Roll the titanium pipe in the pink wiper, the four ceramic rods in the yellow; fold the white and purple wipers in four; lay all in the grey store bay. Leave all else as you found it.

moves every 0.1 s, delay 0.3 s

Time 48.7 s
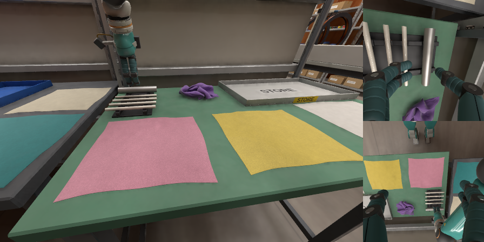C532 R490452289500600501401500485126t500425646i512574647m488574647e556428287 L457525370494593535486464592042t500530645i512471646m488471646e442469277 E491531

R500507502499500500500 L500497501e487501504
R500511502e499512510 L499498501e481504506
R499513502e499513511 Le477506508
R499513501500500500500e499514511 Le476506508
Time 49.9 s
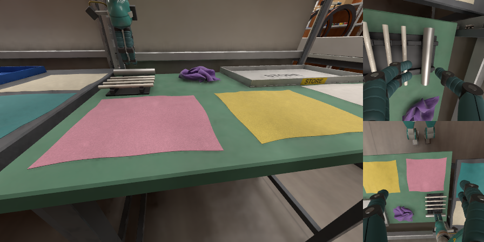C531 R487451297500600499401500486126t500425646i512574647m488574647e554427304 L456509377495593536487464592042t500530645i512471646m488471646e423461292 E491531

R500517499501500500500e499517504 L500500500e497512504
R500515499e499516503 Le498510504
R501513499e500514502 L500501500e499509503
R500510499e500510502 L500501500e499507502
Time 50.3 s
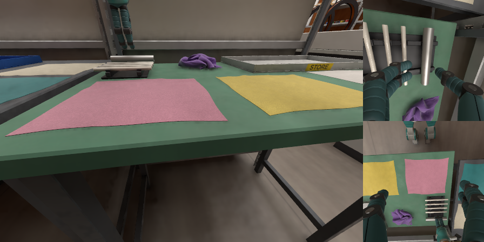C531 R486450294500600499401500486126t500425646i512574647m488574647e552427304 L455500375495593536487464592042t500530645i512471646m488471646e419459293 E491531

R500507499e500507502 Le500505502
R500505499e500505501
R500503500500500500500
hold
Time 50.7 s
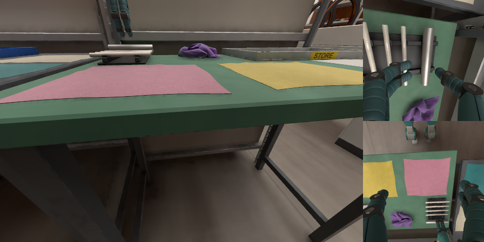C531 R488445296500600500401500486126t500425646i512574647m488574647e553422307 L457490378495593536487464592042t500530645i512471646m488471646e420452297 E491531

hold
hold
hold
L500503502499500500500
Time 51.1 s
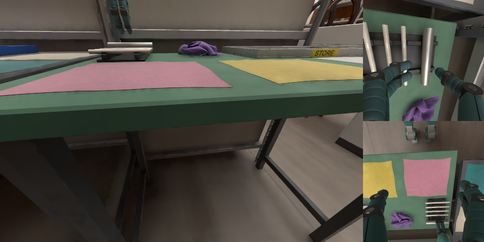C531 R488444294500600500401500487126t500425646i512574647m488574647e554421305 L457487376495593536487464592042t500530645i512471646m488471646e420451295 E491531

L500504504498500500500
L500503505497500499500
L499503505
L499504504498500500500
L499505504498500500500
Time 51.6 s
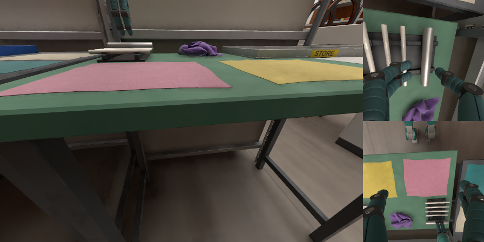C531 R488444296500600500401500486126t500425646i512574647m488574647e553421307 L457489379495594535487465593042t500530645i512471646m488471646e422451298 E491531

L500504504498500500500
L500504505498500500500
L500504505497500499500
L500505504497500499500
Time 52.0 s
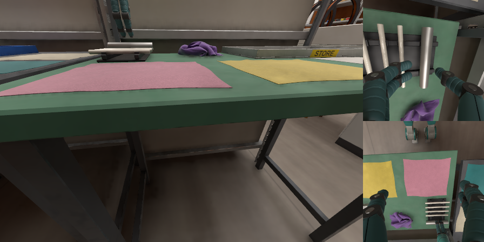C531 R488445296500600500401500486126t500425646i512574647m488574647e553421307 L456490381495595531487469594042t500530645i512471646m488471646e426451299 E491531

L500505503498500500500
L500505503498500500500
L499505503498500500500
L499505503
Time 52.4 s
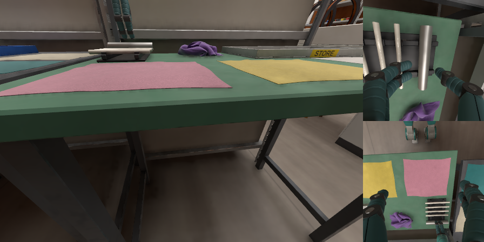C531 R488445296500600500401500486126t500425646i512574647m488574647e553421307 L456492382496596527486473595042t500530645i512471646m488471646e431451300 E491531

L499505502499500500500
L500506502
L500506502
L500506502
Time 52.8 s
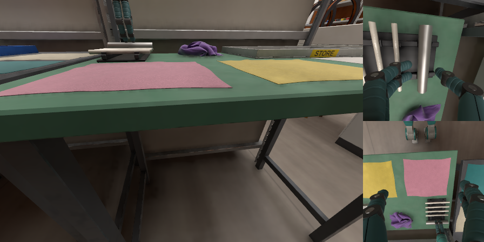C531 R488445296500600500401500486126t500425646i512574647m488574647e553421307 L456494384496597525487475596042t500530645i512471646m488471646e435451300 E491531

L500505502
L500505502
L500506501
L500506501
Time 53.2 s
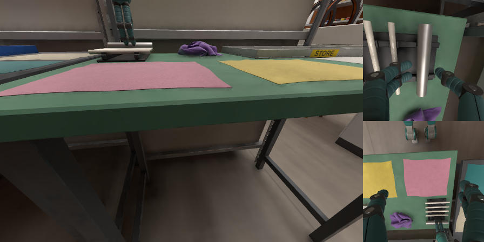C531 R488445296500600500401500486126t500425646i512574647m488574647e553421307 L456496385496597524487476596042t500530645i512471646m488471646e437452300 E491531

L499506501
L499506501
L499506501
L500506501
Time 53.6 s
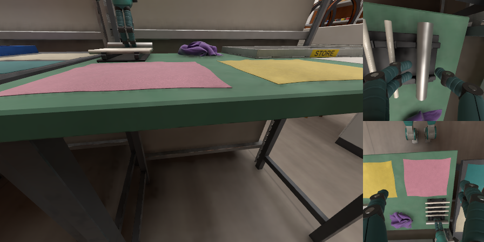C531 R488445296500600500401500486126t500425646i512574647m488574647e553421307 L456499385496597524487476596042t500530645i512471646m488471646e438453300 E491531

L500505501
hold
L500501500
hold
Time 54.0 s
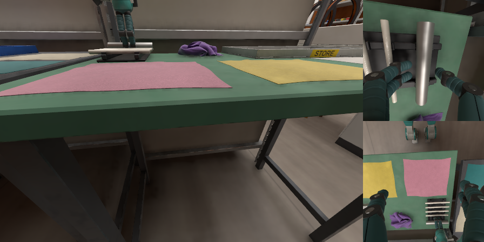C531 R488445296500600500401500486126t500425646i512574647m488574647e553421307 L456501386496597524487476596042t500530645i512471646m488471646e438454301 E491531

hold
Lt500495500i500504500m500504500
hold
Li500504500m500504500
Lt500495500i500504500m500504500
